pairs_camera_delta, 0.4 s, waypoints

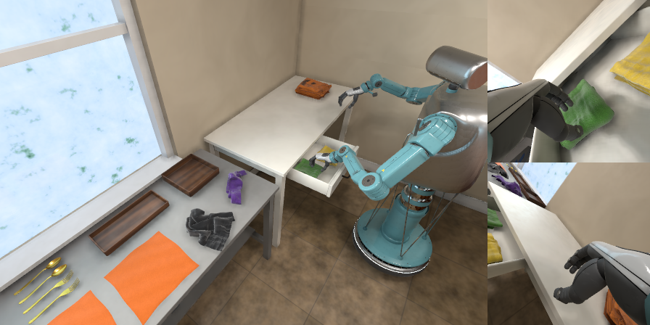R 667 -375 1654, -20 71 68, -96 -28 1, 44, tips 15 18 125, 21 76 125, 4 77 125. L 435 27 1482, -10 68 73, 79 50 -36, 43, tips 15 -18 124, 22 -76 125, 4 -76 125. Base. Camera 1759, -4 -76 -65

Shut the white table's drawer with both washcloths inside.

R: position x=-1 y=+1 z=+0 rotation rx=-0.1 ry=+0.1 rz=-0.1 grip=+1 thumb thumb_x=+0 thumb_y=-1 thumb_z=+0 index index_x=+0 index_y=+0 index_z=+0 middle middle_x=+0 middle_y=+0 middle_z=+0 | L: position x=+6 y=+3 z=-4 rotation rx=+0.7 ry=-0.7 rz=+0.7 grip=+1 thumb thumb_x=+0 thumb_y=+0 thumb_z=+0 index index_x=+0 index_y=+0 index_z=+0 middle middle_x=+0 middle_y=+0 middle_z=+0 | base forward=+0 left=+0 turn_left=+0.0
